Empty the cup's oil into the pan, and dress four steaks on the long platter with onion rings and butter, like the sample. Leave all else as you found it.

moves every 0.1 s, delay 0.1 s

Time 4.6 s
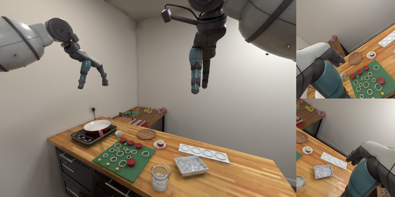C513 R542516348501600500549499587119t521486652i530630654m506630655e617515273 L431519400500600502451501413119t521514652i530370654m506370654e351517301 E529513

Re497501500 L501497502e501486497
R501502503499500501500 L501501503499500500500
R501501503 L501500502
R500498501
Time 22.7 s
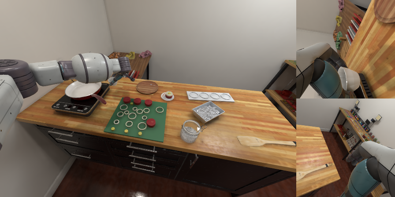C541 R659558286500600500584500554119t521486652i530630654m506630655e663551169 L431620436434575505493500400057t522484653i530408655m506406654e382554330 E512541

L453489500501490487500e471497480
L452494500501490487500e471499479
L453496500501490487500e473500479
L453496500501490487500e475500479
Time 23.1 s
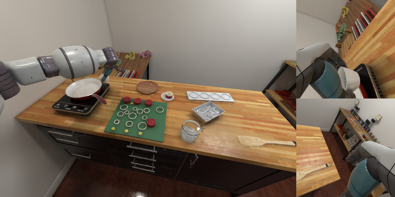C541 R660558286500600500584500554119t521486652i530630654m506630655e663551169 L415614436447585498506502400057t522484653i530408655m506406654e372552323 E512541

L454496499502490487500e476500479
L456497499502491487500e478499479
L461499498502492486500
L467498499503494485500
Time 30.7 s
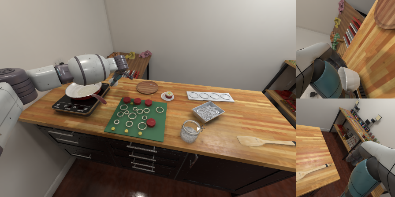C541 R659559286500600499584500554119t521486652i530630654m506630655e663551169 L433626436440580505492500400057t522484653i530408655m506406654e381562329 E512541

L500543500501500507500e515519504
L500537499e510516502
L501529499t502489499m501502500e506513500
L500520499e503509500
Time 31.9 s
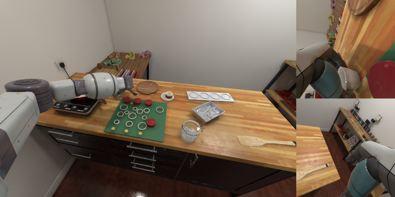C541 R659558286500600500584500554119t521486652i530630654m506630655e663551169 L434651436432573506491500400056t522483653i530408655m506406655e389573331 E512541

Lt500499500i500501500m500501500
Lt500501500i500499500m500499500
hold
Lt500501500i500499500m500498500
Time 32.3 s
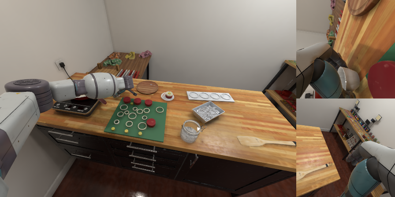C541 R659558286500600500584500554119t521486652i530630654m506630655e663551169 L434651436432573506491500400058t522485653i530407655m506405655e389573331 E512541

Li500499500m500498500
Lt501505500i500496500m500495500
Lt500507500i500489500m500492500
Lt500509500i500487500m500489500
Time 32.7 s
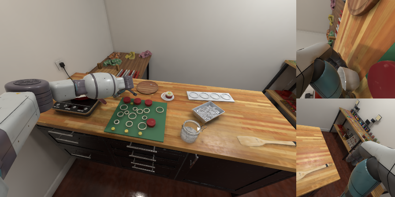C541 R659558286500600500584500554119t521486652i530630654m506630655e663551169 L434651436432573506491500400062t522486653i530405655m506402655e389573331 E512541

Lt499509500i500486500m500489500
Lm500492500
Lt500503500
Lt500500499
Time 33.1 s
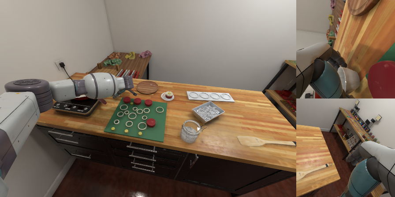C541 R659558286500600500584500554119t521486652i530630654m506630655e663551169 L434651436432573506491500400088t521497653i530389655m506389655e389573331 E512541

Lt500499500
hold
hold
hold
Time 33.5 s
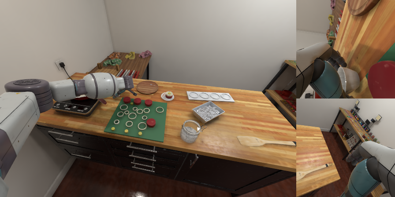C541 R659558286500600500584500554119t521486652i530630654m506630655e663551169 L434651436432573506491500400088t522497653i530388655m506388655e389573331 E512541

hold
hold
hold
L500495500
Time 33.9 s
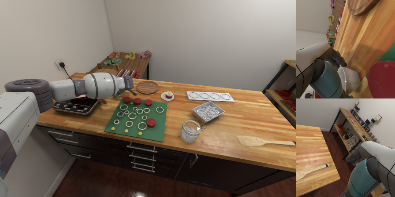C541 R659558286500600500584500554119t521486652i530630654m506630655e663551169 L434651436432573506491500400088t521496653i530388655m506388655e389573331 E512541

L500485500
L500472500
L501461499500500498500
L501458498500499495500e487480496
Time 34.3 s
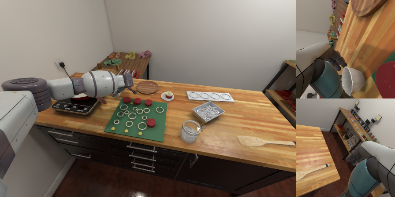C541 R659558286500600500584500554119t521486652i530630654m506630655e663551169 L434644436432573506491500400088t521496653i530388655m506388655e387569331 E512541

L501461496500498488500
L502468494499498483500
L501475492499498481500
L501476493499497481500
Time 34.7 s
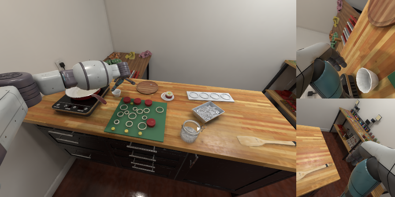C541 R659559286500600500584500554119t521486652i530630654m506630655e663551169 L435631434443582505493501400088t521496653i530388655m506388655e381565328 E512541

L501477493499497480500
L502477493499497480500e479492486
L502478492499497480500
L502478493499497481500
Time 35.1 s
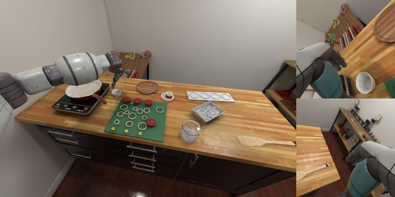C541 R659558286500600500584500554119t521486652i530630654m506630655e663551169 L437622431467594502497501400088t521496653i530388655m506388655e372562322 E512541

L501479493499498481500
L501482494499498483500
L501486495499498487500
L501491497500499491500
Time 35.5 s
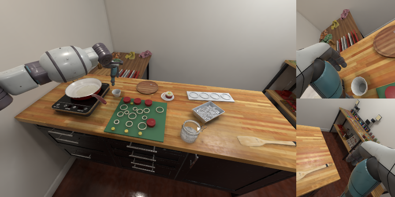C541 R659558286500600500584500554119t521486652i530630654m506630655e663551169 L438613428492600500500500400088t521496653i530388655m506388655e365561316 E512541

hold
hold
hold
hold
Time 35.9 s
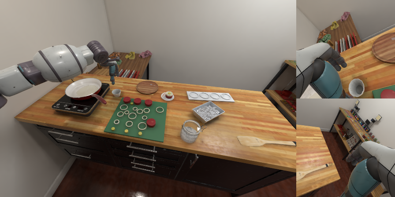C541 R659558286500600500584500554119t521486652i530630654m506630655e663551169 L439611427500600500501500400088t521496653i530388655m506388655e362561314 E512541

hold
hold
L500501500
hold
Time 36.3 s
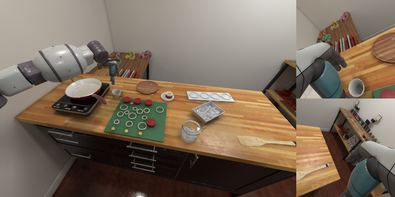C541 R659558286500600500584500554119t521486652i530630654m506630655e663551169 L439611427500600500501500400088t521496653i530388655m506388655e363561314 E512541

hold
hold
hold
hold
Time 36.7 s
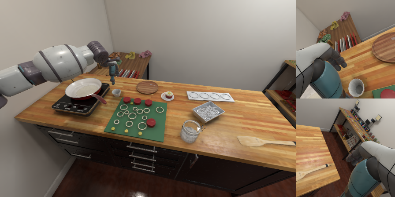C541 R659558286500600500584500554119t521486652i530630654m506630655e663551169 L439611427500600500501500400088t521496653i530388655m506388655e363561314 E512541

hold
hold
hold
B500499500
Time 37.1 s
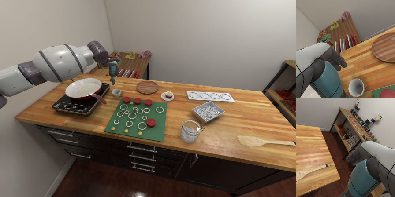C541 R659558286500600500584500554119t521486652i530630654m506630655e663551169 L439611427500600500501500400088t521496653i530388655m506388655e363561314 E512541

B500497500
B501493500
B502490500
B503486500
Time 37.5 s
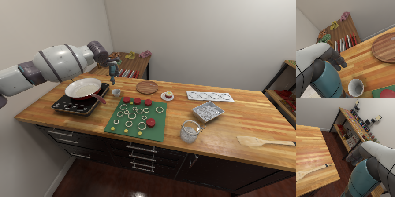C541 R660558286500600500584500554119t521486652i530630654m506630655e663551169 L439611427500600500501500400088t521496653i530388655m506388655e363561314 E512541

L502500500 B503483500
B504479500
B504477500
B505474500
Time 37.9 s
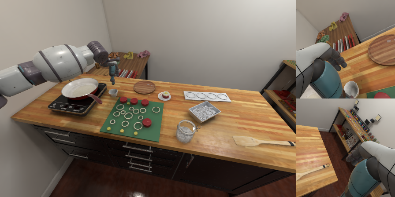C541 R659558286500600500584500554119t521486652i530630654m506630655e663551169 L439611427500600500501500400088t521496653i530388655m506388655e363561314 E512541

B505472500
B506469500
B506466500
B506464501
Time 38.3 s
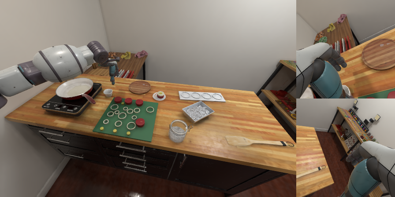C541 R659558286500600500584500554119t521486652i530630654m506630655e663551169 L439611427500600500501500400088t521496653i530388655m506388655e363561314 E512541

B506463501
B507461500
B507460500
B508459500
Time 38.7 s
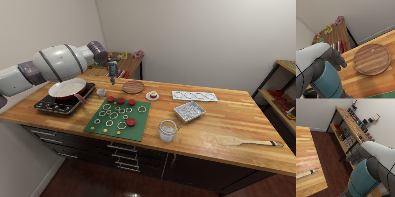C541 R659558286500600500584500554119t521486652i530630654m506630655e665551169 L439611427500600500501500400088t521496653i530388655m506388655e365561314 E512541

B508458500
B508458500
B507458500
B507458500
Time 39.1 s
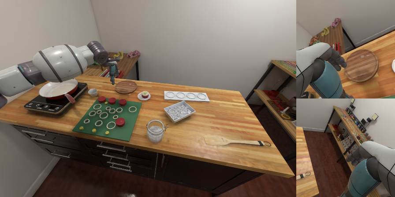C541 R659558286500600500584500554119t521486652i530630654m506630655e663551169 L439611427500600500501500400088t521496653i530388655m506388655e362561314 E512541

B507458500
B508459501
B508460501
B507461500
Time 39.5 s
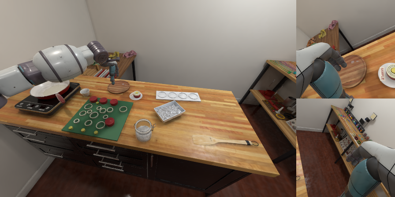C541 R659558286500600500584500554119t521486652i530630654m506630655e663551169 L439611427500600500501500400088t521496653i530388655m506388655e363561314 E512541

B506463500
B506465500
B506467500
B506469500
